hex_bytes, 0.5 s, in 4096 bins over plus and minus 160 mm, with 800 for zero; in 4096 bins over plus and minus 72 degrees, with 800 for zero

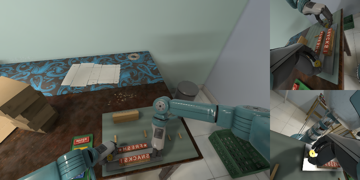R 102 616 218, -1 100 0, -27 0 -96, 30, tips 15 24 124, 23 69 125, 7 69 126. L -114 617 179, 0 100 0, -56 0 -83, 30, tips 15 -24 124, 24 -69 125, 7 -69 125. Base. Camera 1422, 0 72 70, 100 0 0

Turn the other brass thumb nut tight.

8087FB8238047FC1D2B1A8008008008008008008008008007F87FD8238018021CEB18800800800800800800800800800800800800
